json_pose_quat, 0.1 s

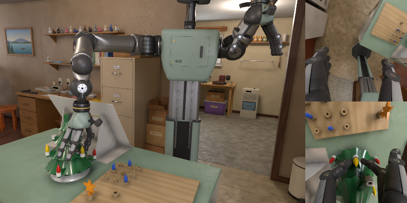R 575 -412 126, 3 -2 -100, 94 -34 4, 21, tips 0 -20 145, 23 89 140, 0 18 147, -23 85 142. L 511 195 501, 0 0 -100, 0 -100 0, 126, tips 0 76 145, 23 -74 147, 0 -74 147, -23 -74 147. Base. Camera 1304 -83 471, -98 -9 -20, -9 100 2
{"right": {"position": [0.575, -0.412, 0.126], "rotation": [0.017, 0.819, 0.573, 0.009], "gripper": 0.021, "thumb": [0.000, -0.020, 0.145], "index": [0.023, 0.089, 0.140], "middle": [0.000, 0.018, 0.147], "ring": [-0.023, 0.085, 0.142]}, "left": {"position": [0.511, 0.195, 0.501], "rotation": [0.000, -1.000, 0.000, 0.001], "gripper": 0.126, "thumb": [0.000, 0.076, 0.145], "index": [0.023, -0.074, 0.147], "middle": [0.000, -0.074, 0.147], "ring": [-0.023, -0.074, 0.147]}, "base": [0.000, 0.000, 0.000]}

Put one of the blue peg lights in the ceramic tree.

{"right": {"gripper": 0.028, "thumb": [0.000, -0.024, 0.145], "index": [0.023, 0.099, 0.133], "middle": [0.000, 0.022, 0.147], "ring": [-0.023, 0.096, 0.135]}}
